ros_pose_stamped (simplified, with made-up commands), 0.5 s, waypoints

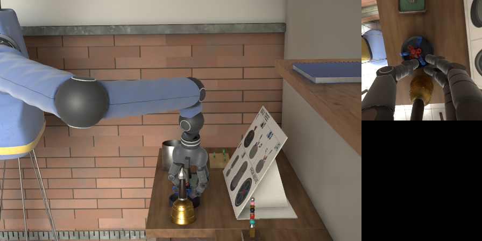R 677 -295 65, -1 29 -96, 95 -30 -10, 14, tips 0 -19 177, 15 18 178, -15 17 178. Base. Camera 496 -1908 721, 10 96 -25, 99 -10 -1
pose: {position: {x: 0.6774, y: -0.2953, z: 0.0648}, orientation: {x: -0.801, y: -0.579, z: -0.083, w: 0.124}}
gripper: {position: 0.0137}
thumb: {thumb_x: 0.0000, thumb_y: -0.0187, thumb_z: 0.1767}
index: {index_x: 0.0152, index_y: 0.0178, index_z: 0.1784}
middle: {middle_x: -0.0152, middle_y: 0.0172, middle_z: 0.1779}
base: {forward: 0.0000, left: 0.0000, turn_left: 0.000}

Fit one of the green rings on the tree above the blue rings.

pose: {position: {x: 0.6935, y: -0.2665, z: 0.1149}, orientation: {x: -0.756, y: -0.636, z: -0.102, w: 0.118}}
gripper: {position: 0.0134}
thumb: {thumb_x: 0.0000, thumb_y: -0.0181, thumb_z: 0.1764}
index: {index_x: 0.0152, index_y: 0.0177, index_z: 0.1785}
middle: {middle_x: -0.0152, middle_y: 0.0173, middle_z: 0.1778}
base: {forward: 0.0000, left: 0.0001, turn_left: 0.000}
